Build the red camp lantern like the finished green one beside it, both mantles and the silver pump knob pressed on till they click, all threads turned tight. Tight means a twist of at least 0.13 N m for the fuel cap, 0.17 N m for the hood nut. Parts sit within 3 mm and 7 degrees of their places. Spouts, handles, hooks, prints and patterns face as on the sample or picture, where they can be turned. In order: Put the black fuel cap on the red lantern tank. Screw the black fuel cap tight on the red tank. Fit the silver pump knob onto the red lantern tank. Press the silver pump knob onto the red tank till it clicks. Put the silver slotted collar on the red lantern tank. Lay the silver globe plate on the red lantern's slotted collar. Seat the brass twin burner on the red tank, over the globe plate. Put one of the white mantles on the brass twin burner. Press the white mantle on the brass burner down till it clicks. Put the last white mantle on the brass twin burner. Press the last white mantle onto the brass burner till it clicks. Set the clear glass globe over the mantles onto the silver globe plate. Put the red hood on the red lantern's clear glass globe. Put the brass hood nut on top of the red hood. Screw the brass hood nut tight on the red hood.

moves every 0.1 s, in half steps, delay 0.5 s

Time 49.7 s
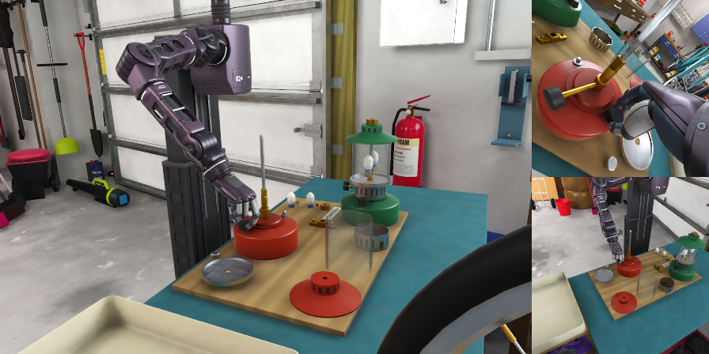C516 R481592476499600500586501449020t513524604i520556605m505556605r491534553l482533548e421502515

R502496501498558499500
R502496501498578499500r500501498l500500498
R502498501498600499500e533528493
R502498501498608499500m500492497r500501498l500501499
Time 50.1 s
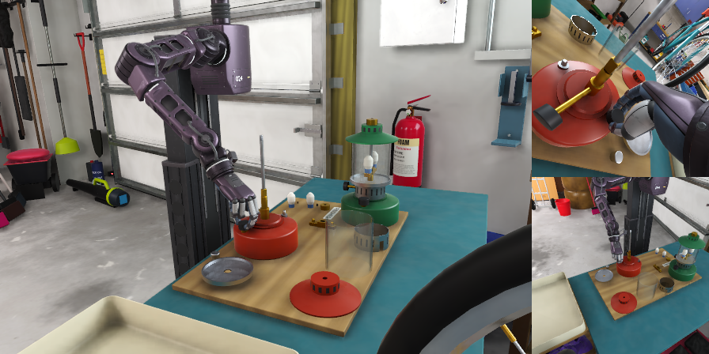C516 R481592476499600501566501425020t512524604i520556605m505556605r492534550l483533545e421502515

R502496501499602502500
R501498503501566503500
R501496503500528500500
hold
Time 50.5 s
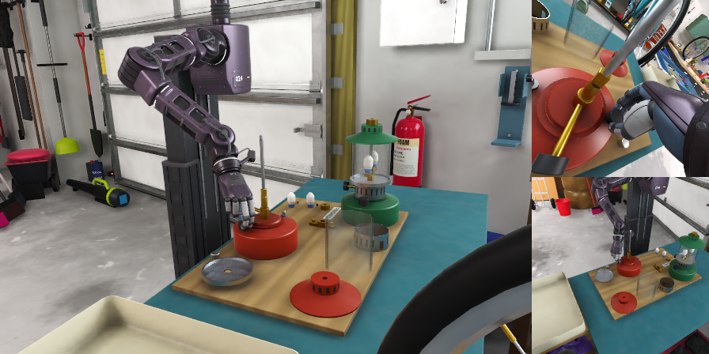C516 R481592476500600500523500403020t512523604i520556605m505555605r492535548l482534543e424506515

hold
hold
hold
hold
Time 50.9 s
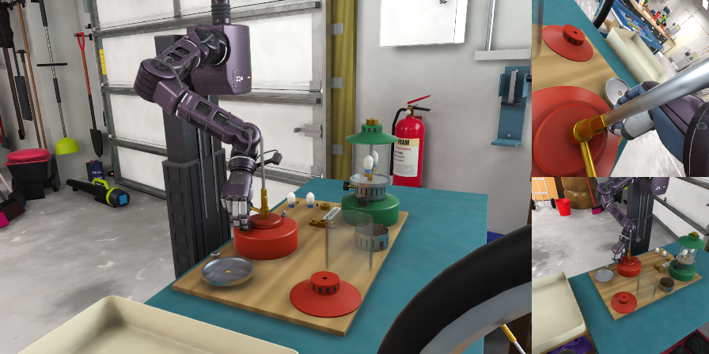C516 R481592476500600500474500403020t512523604i520556605m505555605r492535547l482535543e431512514

R499496502
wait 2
Rt501510498i499495499m500496499r500501500
R499496502500490500500t500501500i500499500m500499500r500500499
R499496502500450500500t500498500i500502500m500502500r500499500
R499496502500410500500t500497500i500504500m500504500r500499500
R498498503500388500500
R499500504500388500500
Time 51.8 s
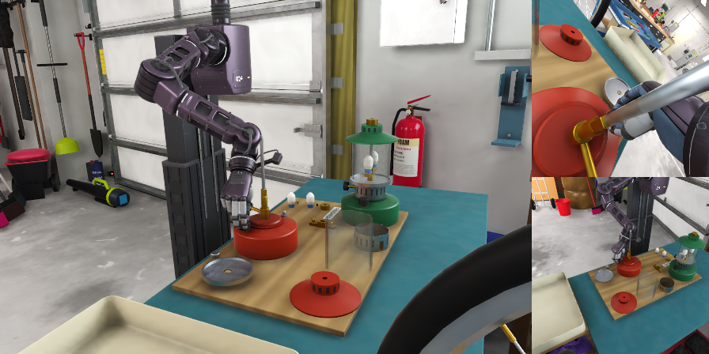C516 R481592476500600500475500403020t512523604i520556605m505555605r492535547l482535543e431512514

R499500504500414500500t500499500m500502500r500500503l500500501
R501498503500444500500l500499503
R501500503500462500500r500499506l501497504
R501500503500466500500l501498504
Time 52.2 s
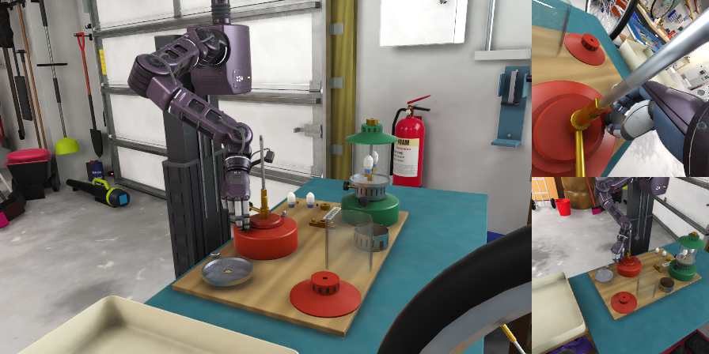C516 R481591476500600500516500401026t512520604i520559605m505558606r492535547l482535543e424505515

R501500503502466501500r500500503l500500503
R501498503502466501500r500500502l500500502
R501498503500466500500
R501500503498470499500l500500501
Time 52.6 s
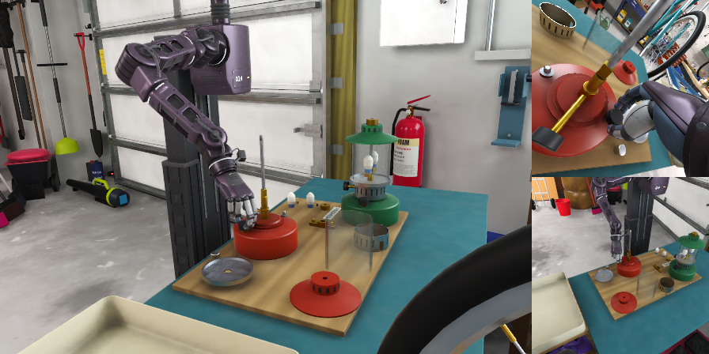C516 R481591476499600500565500424029t512519604i520560606m505561606r492534550l482534545e421502515

R501500503498474499500r500500501l500500501
R501500503500474500500
R502498504500474500500
R502498504500474500500
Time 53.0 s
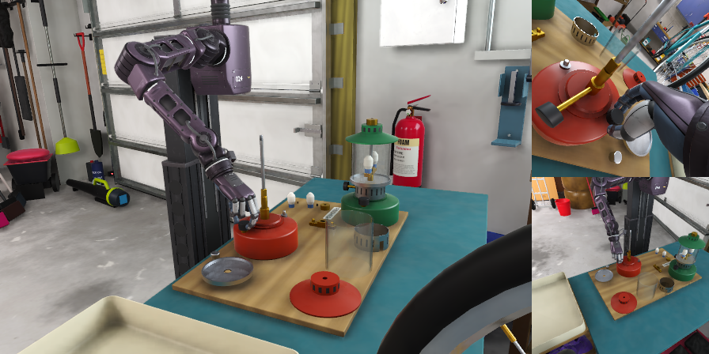C516 R481591476499600501581501441029t512519604i520560606m505561606r492534554l482533549e421501515

R502498504500474500500
R504498505500474500500
R504498505500474500500
R502498504500482500500
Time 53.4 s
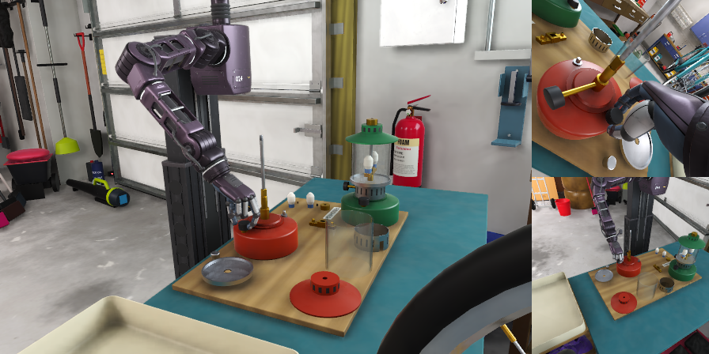C516 R480591476499600500590500457029t512519604i520561606m505561606r492534555l482533550e421502515

hold
hold
hold
hold
